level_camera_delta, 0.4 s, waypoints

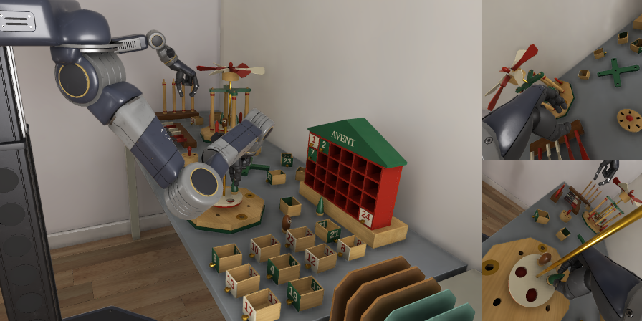R -1 472 1037, -1 100 2, -34 -3 94, 4, tips 15 33 124, 16 60 125, 7 44 66, -10 41 59, -21 41 53. L -207 315 1513, 0 100 0, -90 0 -43, 26, tips 15 -26 125, 24 -67 125, 7 -67 125, -10 -40 66, -21 -39 59. Base. Camera 568, 1 37 93, 100 -4 0

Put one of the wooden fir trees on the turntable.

R500505500500499500496t501505499i501495499m500500500r500500501l500500500 L500500500t500500500i500500500m500500500r500499499l500500500 B500500500
